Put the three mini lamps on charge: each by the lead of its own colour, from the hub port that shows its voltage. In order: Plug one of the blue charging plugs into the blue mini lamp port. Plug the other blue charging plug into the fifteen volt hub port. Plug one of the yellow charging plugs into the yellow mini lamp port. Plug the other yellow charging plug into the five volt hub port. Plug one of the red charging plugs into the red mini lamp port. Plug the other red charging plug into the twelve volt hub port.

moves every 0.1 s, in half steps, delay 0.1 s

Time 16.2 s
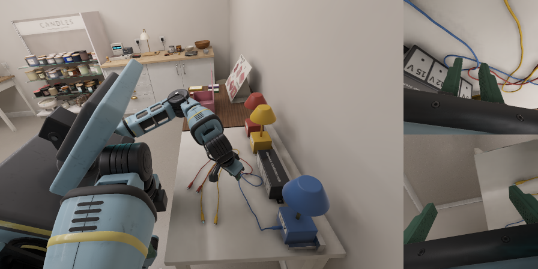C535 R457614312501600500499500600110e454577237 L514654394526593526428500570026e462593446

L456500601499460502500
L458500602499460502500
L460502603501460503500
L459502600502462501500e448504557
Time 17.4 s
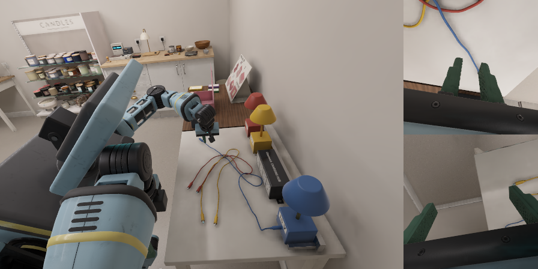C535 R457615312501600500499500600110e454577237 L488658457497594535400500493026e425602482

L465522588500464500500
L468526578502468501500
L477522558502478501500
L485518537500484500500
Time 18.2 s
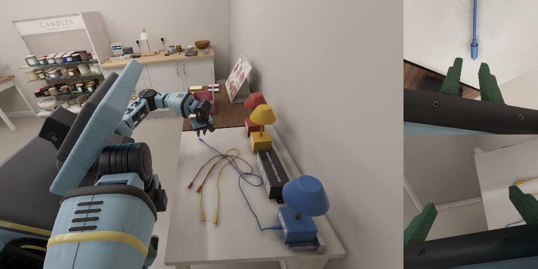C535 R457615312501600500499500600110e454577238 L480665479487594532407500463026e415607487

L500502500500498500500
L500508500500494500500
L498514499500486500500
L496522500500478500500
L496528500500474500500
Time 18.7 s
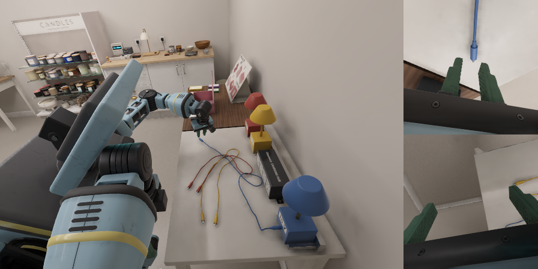C535 R457615312501600500499500600110e454577238 L479667479485594531410500456026e416607486

L497530501500476500500
L497528501500484500500
L498522499500492500500
L500516500
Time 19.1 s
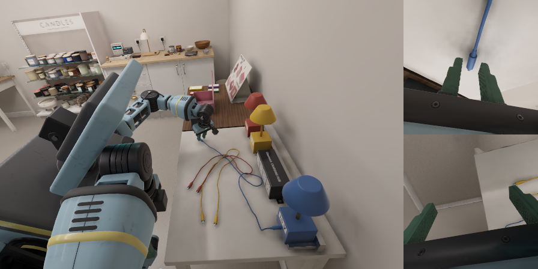C535 R457615312501600500499500600110e454577238 L478673479480594529418500443026e417609486

L502510501
L500506500
hold
hold
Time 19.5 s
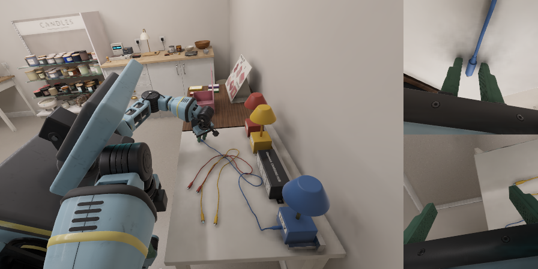C535 R457615312501600500499500600110e454577238 L479675479480594529418500443026e418609486

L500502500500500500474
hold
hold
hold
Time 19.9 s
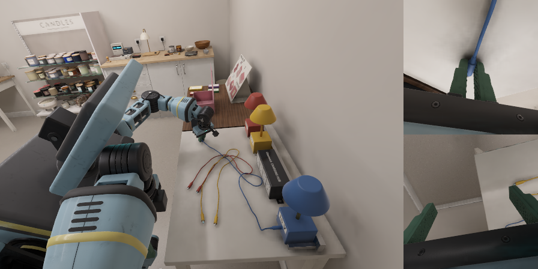C535 R457615312501600500499500600110e454577238 L479675479480594529418500443011e418609486

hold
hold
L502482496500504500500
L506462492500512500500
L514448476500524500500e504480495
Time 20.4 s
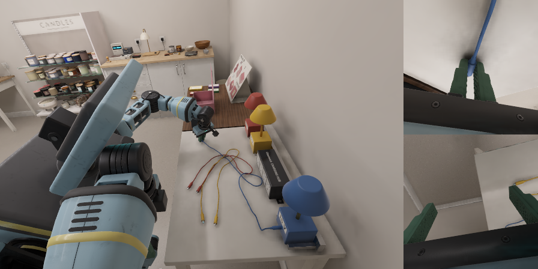C535 R457615312501600500499500600110e454577238 L479672478481594529417500445011e417608486

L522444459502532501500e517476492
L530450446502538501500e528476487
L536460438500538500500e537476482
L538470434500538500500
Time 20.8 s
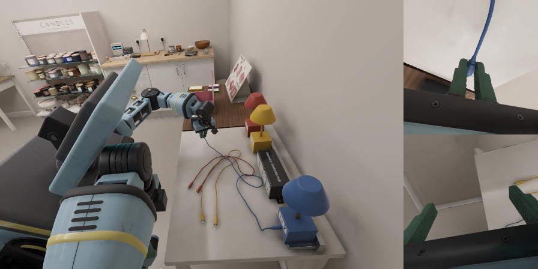C535 R457615312500600500499500600110e454577238 L484661469488593534406500467011e423603483

L539476432500538500500
L540482430500538500500
L540486430500538500500
L540488430500538500500
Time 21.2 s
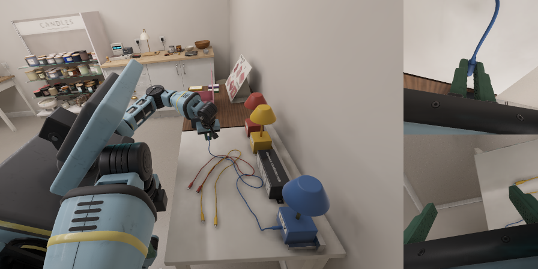C535 R457615312501600500499500600110e454577238 L493656454498593536400500494011e432599478

L541490428500538500500
L541492428500538500500e546482464
L541494428500540500500e540482466
L542496429500540500500e539484465
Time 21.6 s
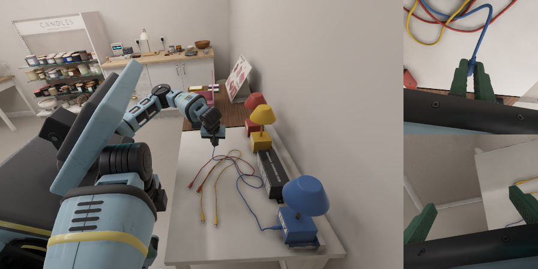C535 R457614312501600500499500600110e454577238 L501654439508593535403500523011e442596470

L541498431500538500500
L540498430500538500500
L541500428498538499500
L542500429499538497500
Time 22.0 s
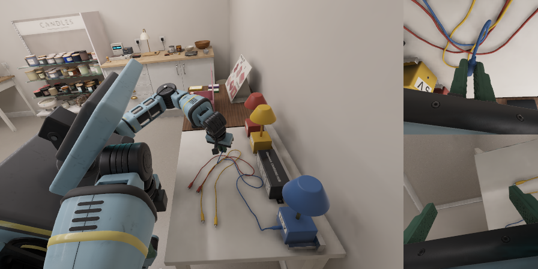C535 R457615312501600500499500600110e454577238 L511654422519593531415500553011e450594462

L541500431501538498500
L542502429500538500500
L542504429500538500500
L542504429500540500500
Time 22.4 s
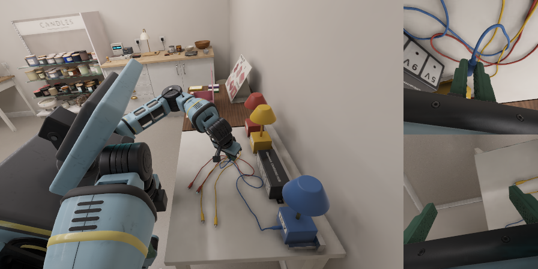C535 R457615312501600500499500600110e454577238 L519654408526593525431500572011e458595453

L542504429499540497500e527500457
L543504432499538497500e526498455
L542504434500538500500
L539506437500536500500
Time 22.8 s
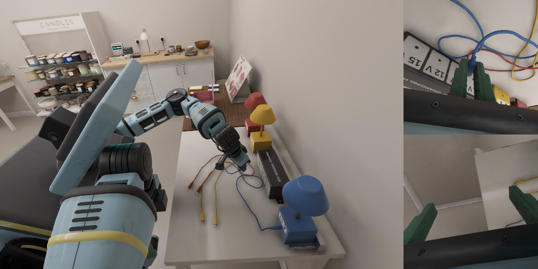C535 R457615312501600500499500600110e454577238 L529655394533593517455500589011e464595443

L535506444498530499500
L529504458498522499500
L520502472499516497500
L509500486
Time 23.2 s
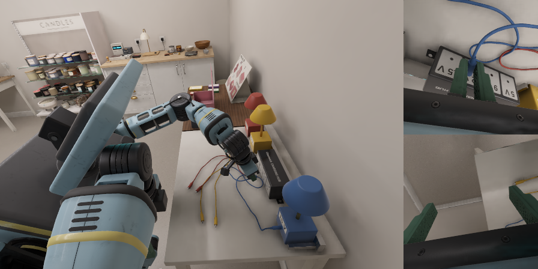C535 R457615312501600500499500600110e454577238 L536656383536593510474500597011e467597436

L502500496500502500500
L500500500
hold
hold
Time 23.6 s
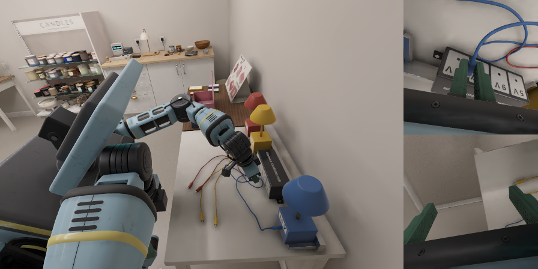C535 R457615312501600500499500600110e454577238 L536656382536593509476500597011e467597436

hold
hold
hold
L501510498500506500500
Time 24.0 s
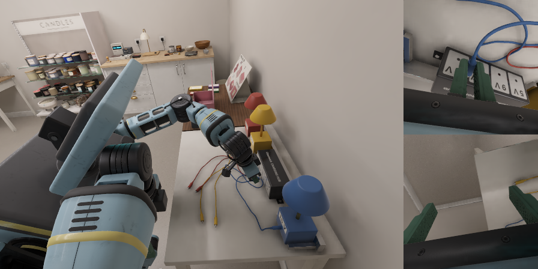C535 R457615312501600500499500600110e454577237 L536656382536593509476500597011e467597436

L502522496500514500500
L505538494500520500500
L511544492500524500500
L513544491500524500500
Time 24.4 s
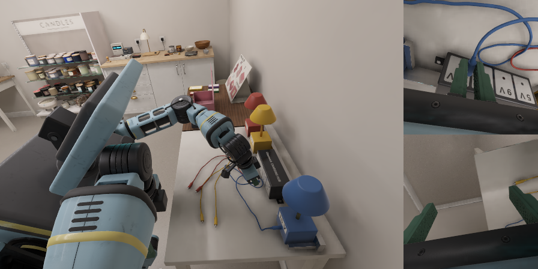C535 R457615312501600500499500600110e454577237 L537662381537593505487500599011e468602436

L515538492500520500500
L516526494
L516512499498504499500
L509504500
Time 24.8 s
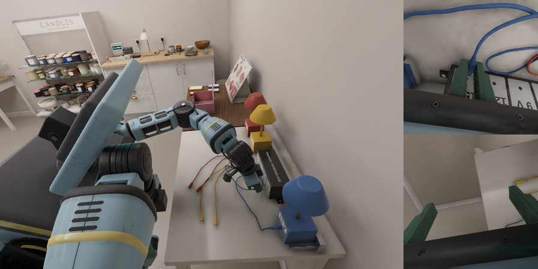C535 R457615312501600500499500600110e454577237 L541669379537593500499500600011e469605435

L503502499500500500500
hold
hold
hold
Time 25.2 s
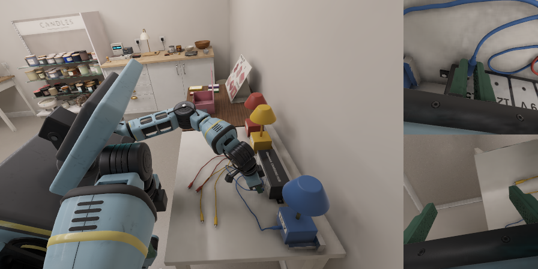C535 R457615312501600500499500600110e454577237 L541669379537593500499500600011e469606435

L504498500
L506498501
L507500499
L509500500
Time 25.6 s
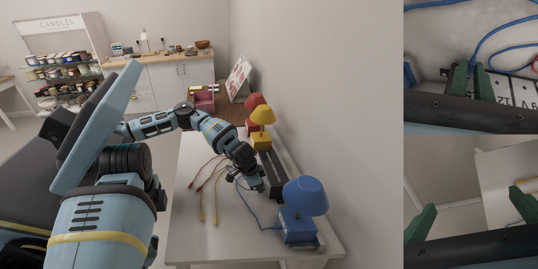C535 R457615312501600500499500600110e454577238 L542669379537593500499500600011e469606434

L509500500
L512500499
L513500500
L516500499
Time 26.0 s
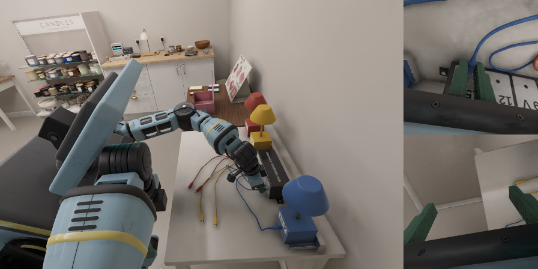C535 R457614312501600500499500600110e454577238 L543669379537593501499500600011e470606433

L516500499
L518500500
L521500499
L518500500
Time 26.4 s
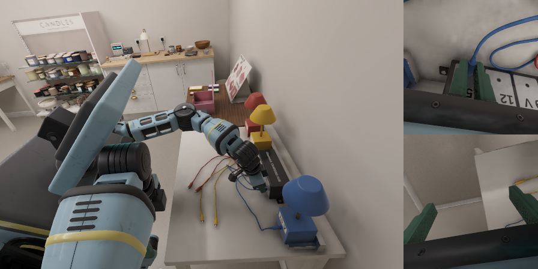C535 R456614312501600500499500600110e454577238 L545669379536593501499500600011e470607431

hold
hold
hold
L507500499
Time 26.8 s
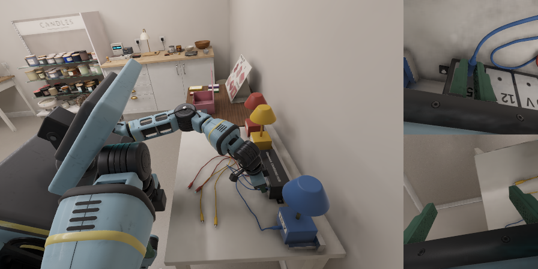C535 R456614312501600500499500600110e454577238 L545669379536593501499500600011e470607431

L503500499
L498500499
L495500497
hold
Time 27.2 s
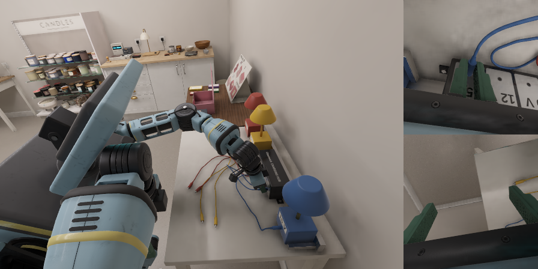C535 R457615312501600500499500600110e454577237 L545669379537593500499500600011e470606432

hold
L498498499500500500500
hold
hold
hold
L500500500
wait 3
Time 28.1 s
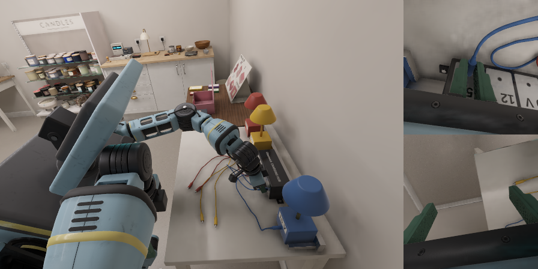C535 R457615312501600500499500600110e454577237 L545669379538593501499500600011e470606432

L500500500500500500515
hold
hold
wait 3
L482480500
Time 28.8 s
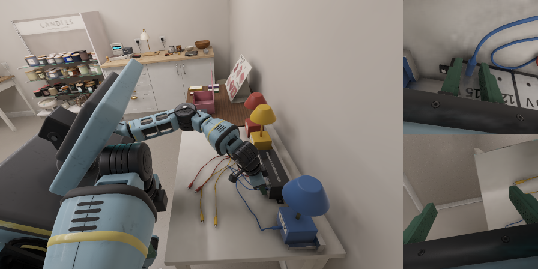C535 R457615312501600500499500600110e454577238 L545669379538593501499500600026e470606432

L466458502
L452434504499500502500
L439424507
L431416509
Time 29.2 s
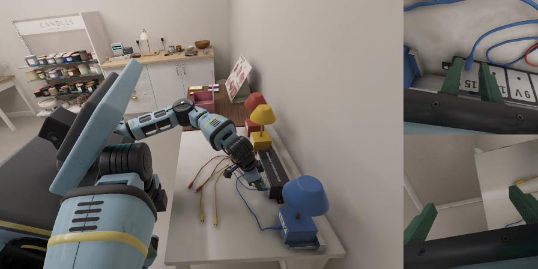C535 R457615312501600500499500600110e454577237 L537659380537593500499500600026e466599439

L429416510
L429416515501500503500
L429420515
L426420516e466454530
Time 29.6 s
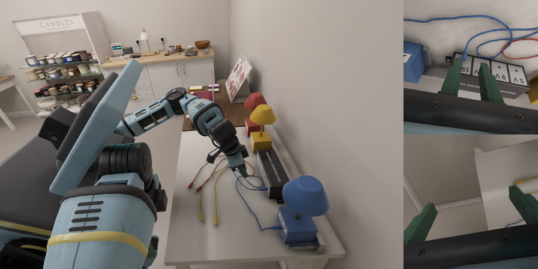C535 R457615312501600500499500600110e454577237 L522641382537593500499500600026e459590448

L426420516501498503500e463450527
L425420518
L425422518
L432428517501500503500
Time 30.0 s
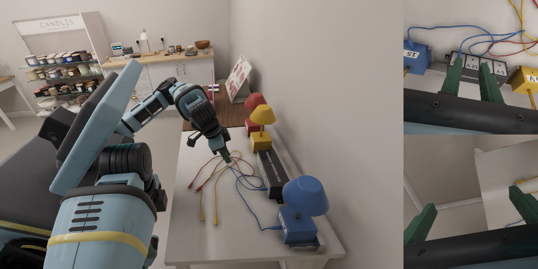C535 R457615312500600500499500600110e454577237 L506624386536593500498500600026e451581455

L440436514
L454450509
L470466508
L485482504
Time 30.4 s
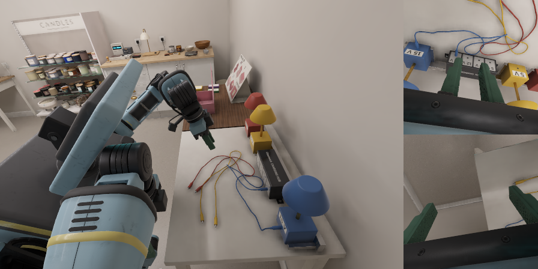C535 R457615312501600500499500600110e454577237 L494611388536593500499500600026e446576457

hold
hold
hold
hold
L500484500
